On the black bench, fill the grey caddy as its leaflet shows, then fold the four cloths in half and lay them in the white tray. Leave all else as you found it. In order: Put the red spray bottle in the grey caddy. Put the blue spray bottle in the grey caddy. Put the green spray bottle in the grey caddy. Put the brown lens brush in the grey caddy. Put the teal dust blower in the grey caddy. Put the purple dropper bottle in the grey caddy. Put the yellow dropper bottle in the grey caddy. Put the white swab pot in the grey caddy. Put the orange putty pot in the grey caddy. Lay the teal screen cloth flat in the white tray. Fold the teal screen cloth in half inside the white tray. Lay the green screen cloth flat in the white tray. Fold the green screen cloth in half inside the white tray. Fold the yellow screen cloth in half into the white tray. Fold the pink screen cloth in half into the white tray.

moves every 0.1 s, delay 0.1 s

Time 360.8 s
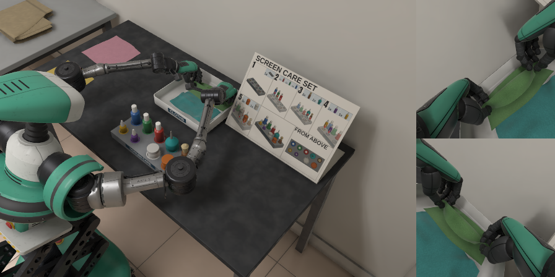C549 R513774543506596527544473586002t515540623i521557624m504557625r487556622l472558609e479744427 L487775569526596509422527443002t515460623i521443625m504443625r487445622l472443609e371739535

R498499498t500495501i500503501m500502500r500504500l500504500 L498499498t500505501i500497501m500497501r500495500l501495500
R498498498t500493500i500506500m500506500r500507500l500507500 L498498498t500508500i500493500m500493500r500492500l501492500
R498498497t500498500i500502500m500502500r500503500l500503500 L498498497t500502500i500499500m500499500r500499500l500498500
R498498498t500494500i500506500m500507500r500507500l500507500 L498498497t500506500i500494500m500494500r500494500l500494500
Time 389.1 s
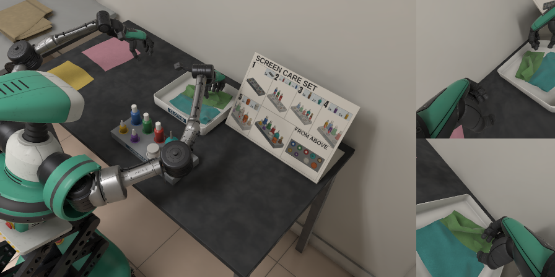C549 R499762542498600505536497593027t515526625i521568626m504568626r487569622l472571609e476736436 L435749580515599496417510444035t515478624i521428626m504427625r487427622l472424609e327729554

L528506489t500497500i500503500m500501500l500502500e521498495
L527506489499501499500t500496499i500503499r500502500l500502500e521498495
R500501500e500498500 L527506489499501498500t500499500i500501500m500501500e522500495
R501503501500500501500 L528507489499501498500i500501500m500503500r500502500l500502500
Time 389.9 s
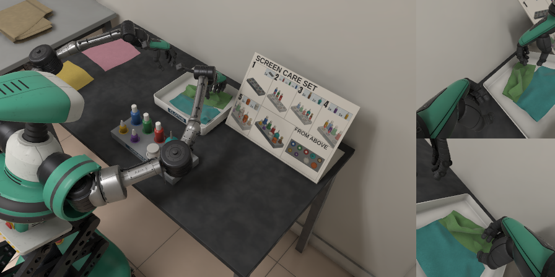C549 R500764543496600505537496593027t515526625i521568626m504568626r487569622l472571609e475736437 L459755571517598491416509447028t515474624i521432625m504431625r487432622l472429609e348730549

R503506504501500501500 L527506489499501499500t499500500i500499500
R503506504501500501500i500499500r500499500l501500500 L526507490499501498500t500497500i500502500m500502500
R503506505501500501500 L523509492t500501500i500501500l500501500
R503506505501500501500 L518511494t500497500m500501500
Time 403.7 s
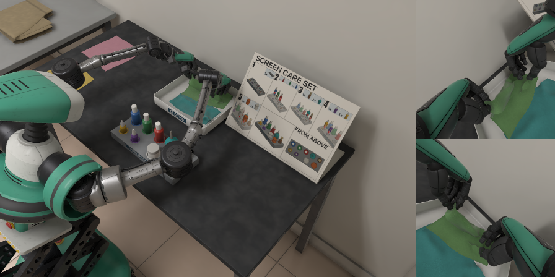C549 R504767547494599513542491590009t514534624i522558626m504558625r487558622l473560609e475739438 L482763568520598497417515446000t515457623i521444625m504447624r487450622l473447609e371734534

R498497491502503502500t500497500i499502499r500503500 L501487503502498499500
R498498491502503502500t500496500i500504500m500504500r500504500l500505500 L501486503502498499500
R498499491503502502500i500503500m500504500r500503500l500504500 L500486502503498499500
R498499491503502502500t501497500i500503500m500504500r500504500l500503500 L500486502502498499500
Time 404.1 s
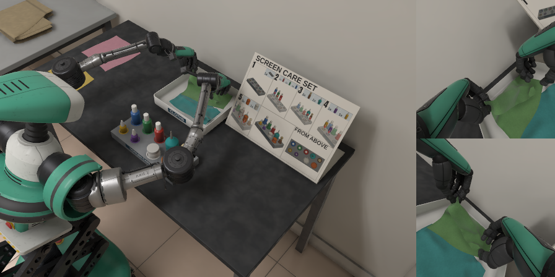C549 R504766543493598516546489588019t514530624i521564625m504563625r487564622l472566609e477739433 L483758570522598501419519445000t515457623i521444625m504447624r487450622l473447609e372732532

R498499491502503503500t501497500i500503500m500503500r500504500l500503500 L500486502502498499500
R498498491502503503500m500503500l500503500 L500485502502499499500
R498499491502502502500t500497500i500502500r500502500l500503500 L500486502502499499500
R499499493502502502500 L500489502502499499500
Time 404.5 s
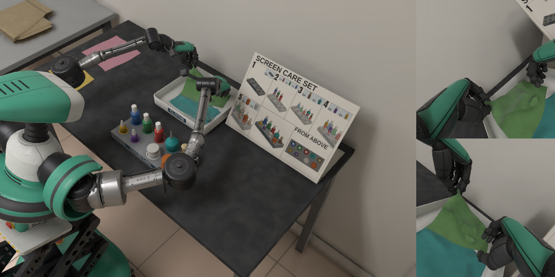C549 R503765540490597520550487586026t515526624i521568625m504568625r487568622l472570609e479741427 L483752571523597505420522443000t515457623i521444625m504447624r487450622l473447609e373729531

R499499495 L500492501502499499500
R499500497501501501500 L500495500
R499500499
R500500500500500500500
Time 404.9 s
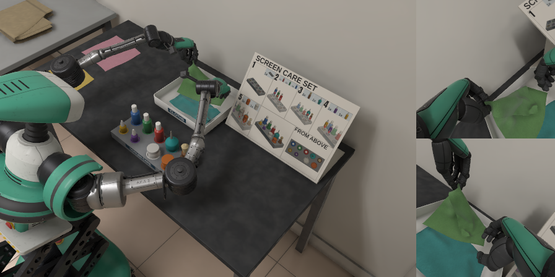C549 R502765537488597523552486585029t515524624i521569625m504569625r487569622l472572609e479741424 L483749572524597507421524443000t515457623i521444625m504447624r487450622l473447609e373728530

hold
hold
R499498499501500502500 L499496499t501492497
R499497498503501504500 L499493497501500500500t501491497i499507498m500501500
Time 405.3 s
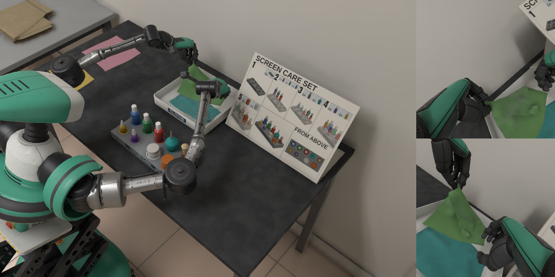C549 R502765538488597523552486585029t515524624i521569625m504569625r487569622l472572609e479741424 L483749572524597507421524443000t515457623i521444625m504447624r487450622l473447609e373728530

R499496498504503506500 L499489495502501500500i499508497m500501499
R498496497505503507500 L498486494502501501500l500501500
R497495497506503508500 L498484493502501501500t502490496m500501499
R497496497507504509500 L498484492502501501500
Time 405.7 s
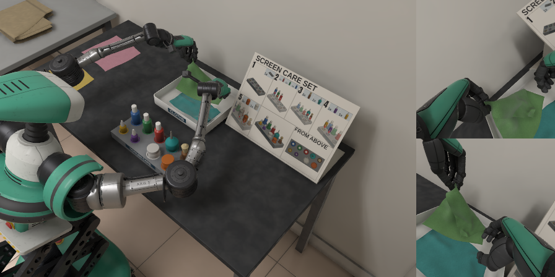C549 R502764537482594528555486582029t515524624i521569625m504569625r487569622l472572609e479742422 L483745570524597509421525444000t515456623i521444625m504448624r487450622l472447609e372726530

R498496497506504509500e501501490 L498485493503502501500
R498495497506503509500 L498485493503502501500
R497495498506503508500 L498485493502501501500
R497496497506504508500 L498484493502501501500e498489495
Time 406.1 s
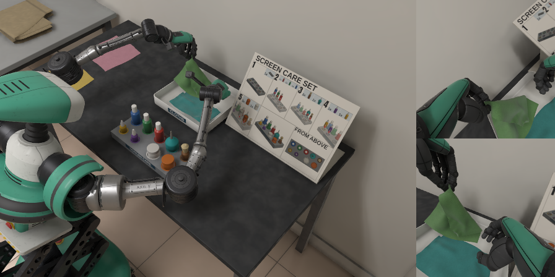C549 R500762536471588538561486578029t515524624i521569625m504569625r487569622l472572609e480743418 L482738567523597512419525447000t515456623i521444625m504448624r487450622l472448609e372723529

R497495497506503509500 L498485493502501501500
R498496497506503509500 L497484494502502501500
R498496498507503508500 L497484494502502501500
R497496497506504508500 L497485495502501501500
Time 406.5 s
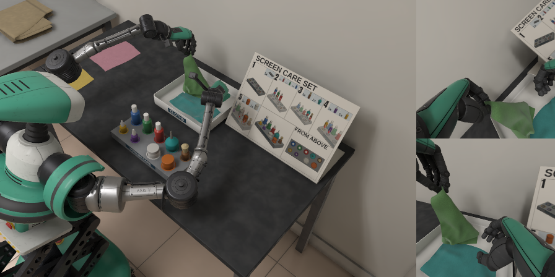C549 R499760535464581546566488574029t515524624i521569625m504569625r487569622l472572609e480745414 L481733565522597514418526449000t515456623i521444625m504448624r487450622l472448609e372719527

R497496497506504509500 L497485494502501501500
R497495498506503509500 L496484494502501501500
R497496497506503509500 L496485494502502501500
R497496497506503508500 L497485494502502501500
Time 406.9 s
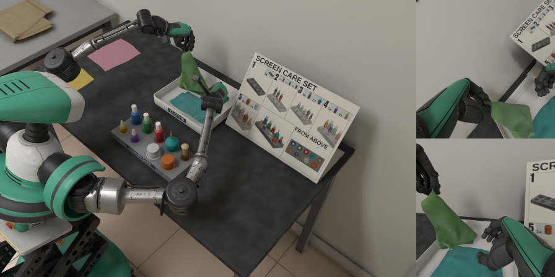C549 R498758535456570556572490569029t515524624i521569625m504569625r487569622l472572609e480747410 L480726563520596517417526451000t515456623i521444625m504448624r487450622l472448609e372716525

R497497498505503507500 L496484494502501502500
R498498499504502505500 L496485495502501502500
L497488496502501501500
L498491497
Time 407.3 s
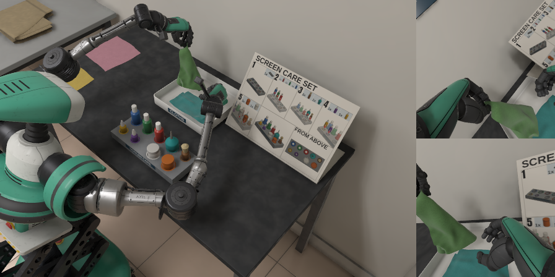C549 R497756534452561563576493565029t515524624i521569625m504569625r487569622l472572609e480749407 L478719560519596519415526454000t515456623i521444625m504448624r487450622l472448609e373713521

hold
L499498499
hold
hold
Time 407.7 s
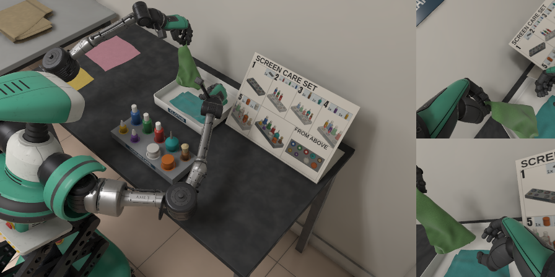C549 R497756534452561563576493565029t515524624i521569625m504569625r487569622l472572609e480749407 L478717560518596520415526455000t515456623i521444625m504448624r487450622l472448609e373712520

hold
hold
hold
hold
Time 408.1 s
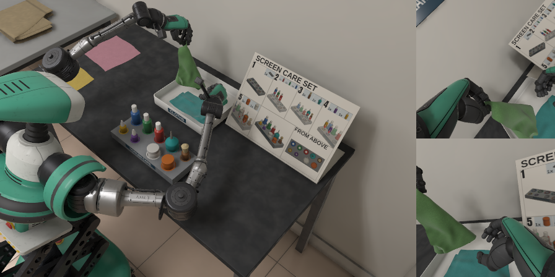C549 R497756534452561563576493565029t515524624i521569625m504569625r487569622l472572609e480749407 L478717560518596520415526455000t515456623i521444625m504448624r487450622l472448609e373712521

hold
hold
hold
hold
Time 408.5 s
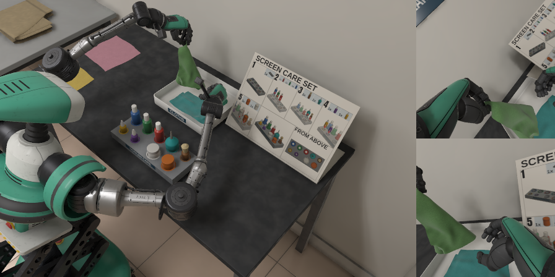C549 R497756534452561563576493565029t515524624i521569625m504569625r487569622l472572609e480749407 L478717560518596520415526455000t515456623i521444625m504448624r487450622l472448609e373712521

hold
hold
hold
hold
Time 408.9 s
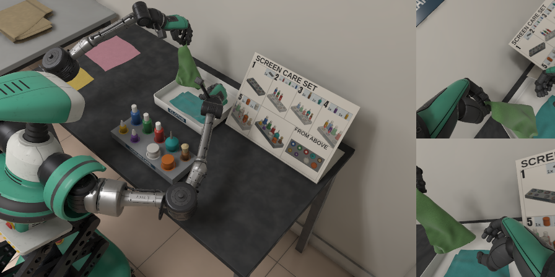C549 R497756534452561563576493565029t515524624i521569625m504569625r487569622l472572609e480749407 L478717560518596520415526455000t515456623i521444625m504448624r487450622l472448609e373712521

hold
hold
hold
hold
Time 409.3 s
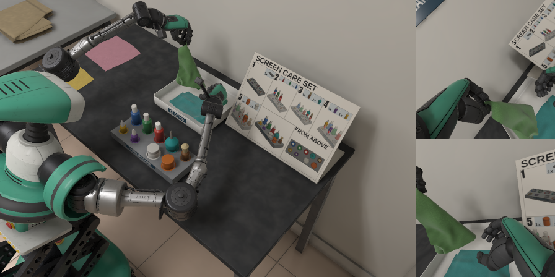C549 R497756534452561563576493565029t515524624i521569625m504569625r487569622l472572609e480749407 L478717560518596520415526455000t515456623i521444625m504448624r487450622l472448609e373712521

hold
hold
hold
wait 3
R496497499500502500500 L497497501499498499500
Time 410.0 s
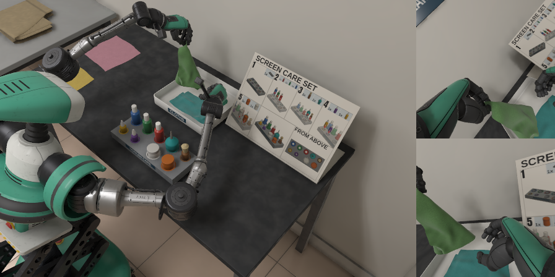C549 R497756534452561563576493565029t515524624i521569625m504569625r487569622l472572609e480749407 L478717560518596520415526455000t515456623i521444625m504448624r487450622l472448609e373712521

R491494499499504501500i500501500 L494495502498495499500
R486491500499507501500i500500501e499490495 L491491503497492498500
R483490500498509501500 L489489502496490497500
R481488499498510501500 L487489503496488496500
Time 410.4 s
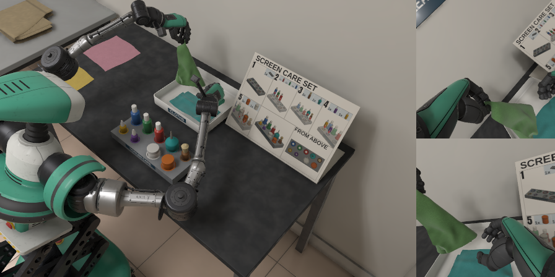C549 R494754534455561565579494561030t515524624i521569625m504569625r487569622l472572609e480747406 L476715560519596519418526448000t515456623i521444625m504448624r487450622l472448609e372711522

R481490500498510501500i500499499l500499500 L486492504495488497500
R481489501499509501500 L487493504496487498500
R481489501499509501500t500501501 L487494503497486498500
R481489500498509500500 L487495503498485498500
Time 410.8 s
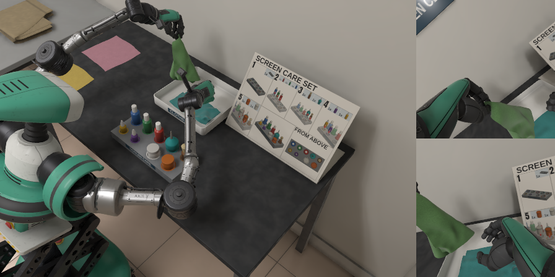C549 R486750534463562569587497549029t515524624i521568625m504569625r487569622l472571609e480744406 L470712562520597516430526433000t515456623i521444625m504448624r487450622l472448609e368708524

R480490501498509500500 L487496504497485498500
R481491503498510501500 L487498504498484499500
R481493504498510501500 L486499503498484500500
R481493504499510501500 L486499503498484500500
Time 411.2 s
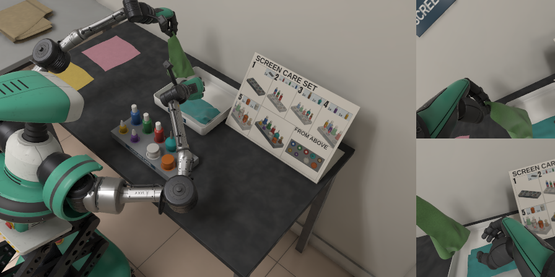C549 R478746535472564572593499536028t515525625i521568625m504569625r487569622l472571609e480741410 L465710564519597517448525418000t515456623i521444625m504448624r487450622l472448609e366707525

R480494505500510500500m500499500r500499500 L486499503498484499500
R480496507500510500500e499491522 L487499504498484499500e501496493
R481498508500510500500e498490522 L488499504498485499500e502496492
R488498505500507500500 L492499502499491500500
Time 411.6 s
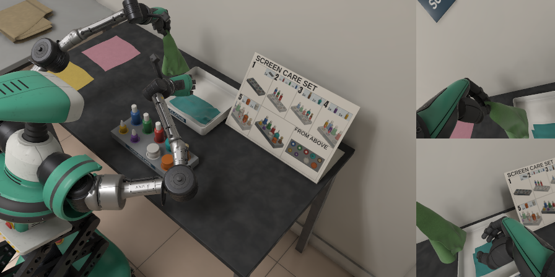C549 R470744537483564575597500522028t515525625i521568625m504568625r487569622l472571609e480739418 L459710565517597519469523408000t515456623i521444625m504448624r487450622l472448609e366705523

hold
hold
L500499499500500500500
hold
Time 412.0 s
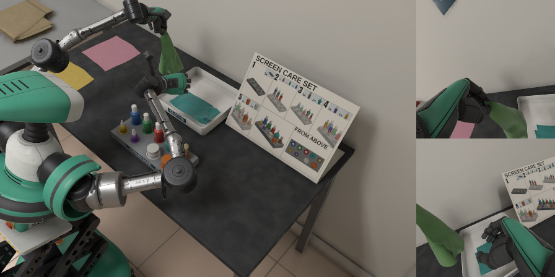C549 R467743539488564576599500516028t515525625i521568625m504568625r487568622l472571609e479737422 L457710566515597519477522405000t515456623i521444625m504448624r487450622l472448609e366704522

hold
R492500504500504500500 L494499502499493499500
R484499508500509500500l500499500 L489499503498487499500
R479499510501511499500 L486499504498484499500
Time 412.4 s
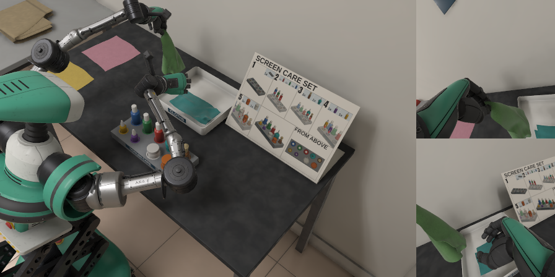C549 R468743539488564576599500515028t515525625i521568625m504568625r487568622l472571609e479737423 L457710566515597519478522405000t515456623i521444625m504448624r487450622l472448609e367704521

R479499510501511499500 L486499505498484499500
R479500510500511500500 L486499504498484499500
R480499510500511500500t500501499i500499500 L487500503498485499500
R480499510500511500500e485490532 L489500503499487500500
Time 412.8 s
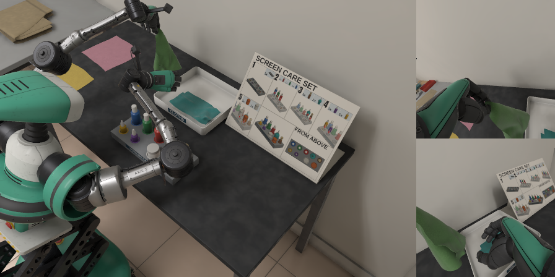C549 R459743543500564577600500500028t515525625i521568625m504568625r487568622l472570609e475734437 L451710568513597519501519402000t515456623i521444625m504448624r487450622l472448609e369704518

R480499510500511500500t500501500e484489530 L492500502499491500500
R484499508500509500500 L496499500500495500500
R489499506500506500500 L498499500500498500500
R494500503500503500500
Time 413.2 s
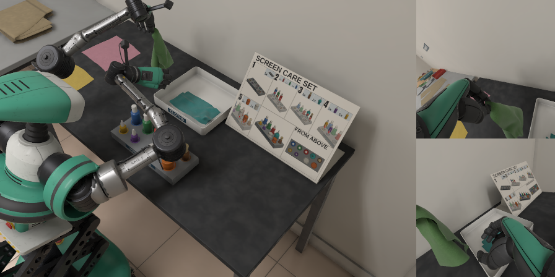C549 R451743548513564575599500483026t515526624i521567625m504568625r487568622l472570609e469731449 L447709569511598519518517403000t515456623i521444625m504448624r487450622l472448609e372706515

hold
hold
hold
hold
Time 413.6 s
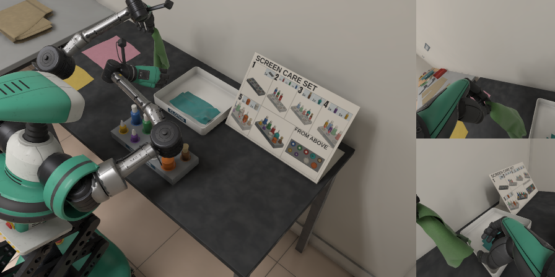C549 R450743548515564575598500480026t515526625i521567625m504568625r487568622l472570609e467730452 L447709569510598519518517403000t515456623i521444625m504448624r487450622l472448609e373706514

hold
hold
hold
hold
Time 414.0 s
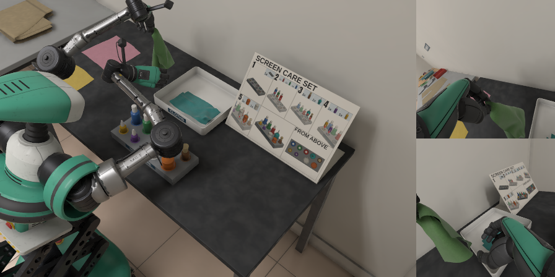C549 R450744548515564575598500480026t515527625i521567625m504568625r487568622l472570609e468730452 L447709569510598519518517403000t515456623i521444625m504448624r487450622l472448609e373706514

hold
hold
hold
hold
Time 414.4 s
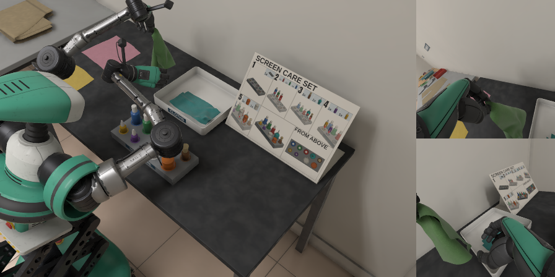C549 R450744548515564575598500480026t515527625i521567625m504568625r487568622l472570609e468730451 L447709569510598519518517403000t515456623i521444625m504448624r487450622l472448609e373706514

hold
hold
hold
hold
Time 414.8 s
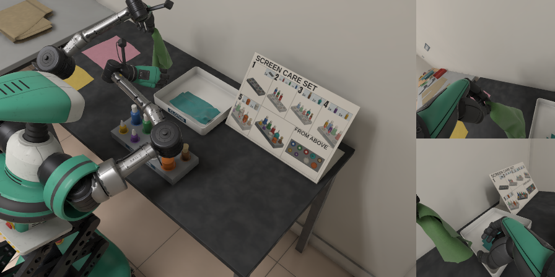C549 R450744548515564575598500480026t515527625i521567625m504568625r487568622l472570609e468730451 L447709569510598519518517403000t515456623i521444625m504448624r487450622l472448609e373706514

hold
hold
hold
hold
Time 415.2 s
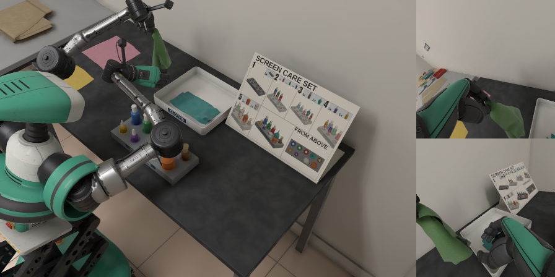C549 R450744548515564575598500480026t515527625i521567625m504568625r487568622l472570609e468730451 L447709569510598519518517403000t515456623i521444625m504448624r487450622l472448609e373706514

hold
hold
hold
hold
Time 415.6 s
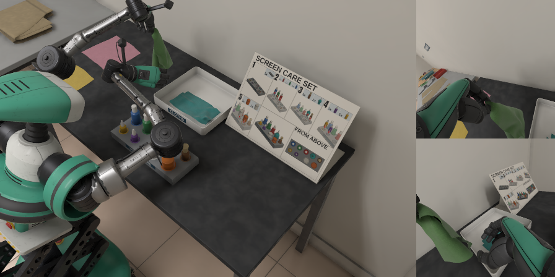C549 R450744548515564575598500480026t515527625i521567625m504568625r487568622l472570609e468730451 L447709569510598519518517403000t515456623i521444625m504448624r487450622l472448609e373706514

hold
hold
hold
hold
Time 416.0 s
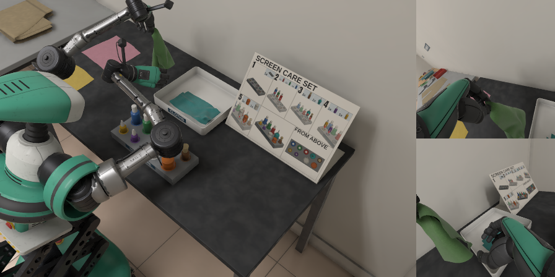C549 R450744548515564575598500480026t515527625i521567625m504568625r487568622l472570609e468730451 L447709569510598519518517403000t515456623i521444625m504448624r487450622l472448609e373706514

hold
hold
hold
hold
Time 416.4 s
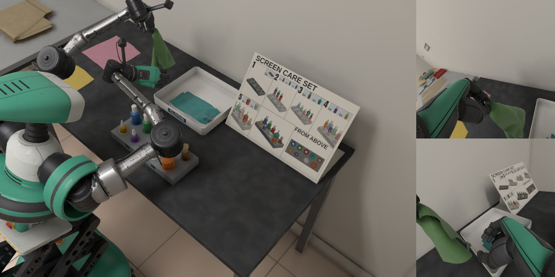C549 R450744548515564575598500480026t515527625i521567625m504568625r487568622l472570609e468730451 L447709569510598519518517403000t515456623i521444625m504448624r487450622l472448609e373706514

hold
hold
hold
hold
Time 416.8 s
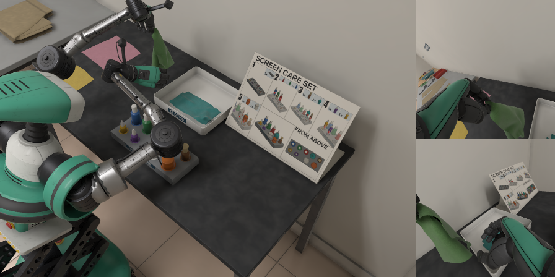C549 R450744548515564575598500480026t515527625i521567625m504568625r487568622l472570609e468730451 L447709569510598519518517403000t515456623i521444625m504448624r487450622l472448609e373706514

hold
hold
hold
hold
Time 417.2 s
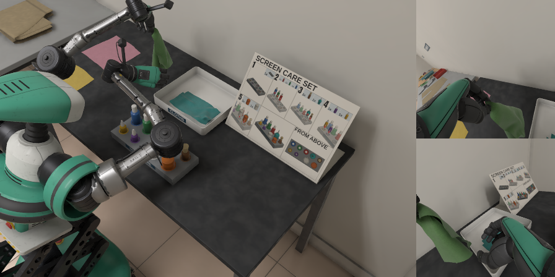C549 R450744548515564575598500480026t515527625i521567625m504568625r487568622l472570609e468730451 L447709569510598519518517403000t515456623i521444625m504448624r487450622l472448609e373706514

hold
hold
hold
hold
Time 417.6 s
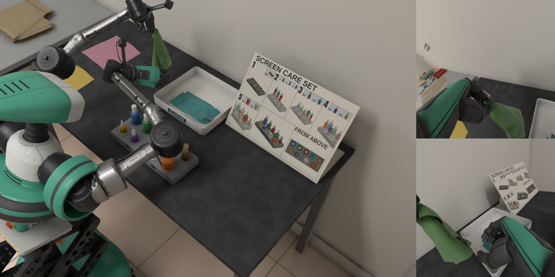C549 R450744548515564575598500480026t515527625i521567625m504568625r487568622l472570609e468730451 L447709569510598519518517403000t515456623i521444625m504448624r487450622l472448609e373706514

R499497501500501500500r500499500
R499495502500502500500m500499501l500499500
R498493504500503500500t500505499m500499500
R497491505500504500500t500501500r500499500
R497490505500504500500i500499501m500499500
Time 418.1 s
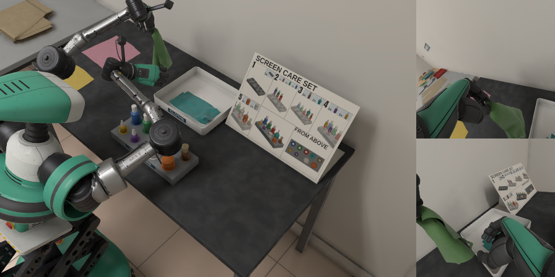C549 R450742549517564575597500478025t515527624i521567625m504567626r487568622l472569609e466729453 L447709569510598519518517403000t515456623i521444625m504448624r487450622l472448609e373706514

R497490505500504500500l500499500
R498490505500504500500t500503499i500499500m500499500
R497490505501504500500t500501500i500498500r500499500
R498491505501504499500t500499500i500499500
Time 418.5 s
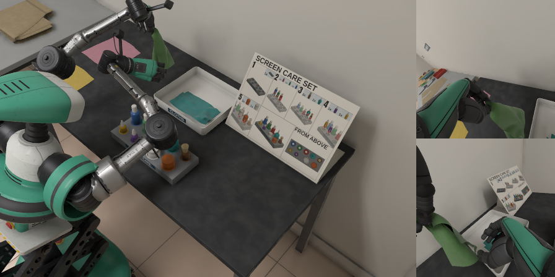C549 R449739551521565573596500473024t515528624i521567626m504566625r487567622l472569609e462727458 L447709569510598519518517403000t515456623i521444625m504448624r487450622l472448609e373706514

R498492506500504499500t500499500
R500495506t500499500
R502498505500501500500
R504501505
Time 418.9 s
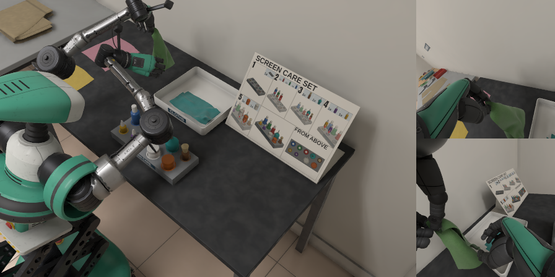C549 R448735554525565572594500467022t515528624i521565626m504566625r487566622l472568609e459725461 L447709569510598519518517403000t515456623i521444625m504448624r487450622l472448609e373706514

R504504505
R504505505
R504504505e500499499
R505504504
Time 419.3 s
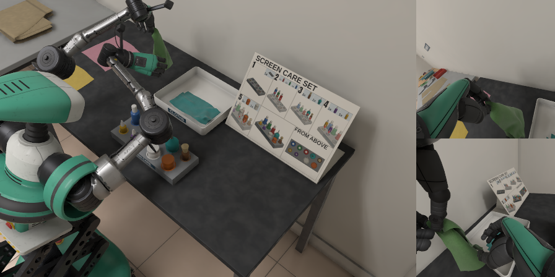C549 R450737556525565572594500467022t515528624i521565626m504566625r487566622l472568609e459726462 L447710569510598519518517403000t515456623i521444625m504448624r487450622l472448609e373706514

R504504504
R504505503
R504504503
R504504503
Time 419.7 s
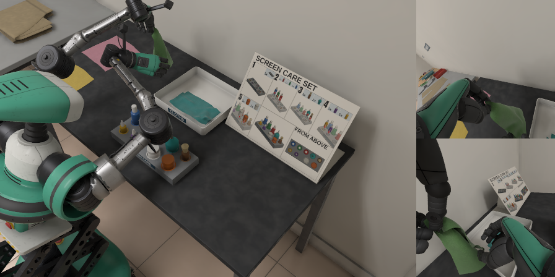C549 R452738558526564572594500467022t515528624i521565626m504566625r487566622l472568609e458727462 L447709569510598519518517403000t515456623i521444625m504448624r487450622l472448609e372705515

R503504503
R502504502
R503504502
R503503502
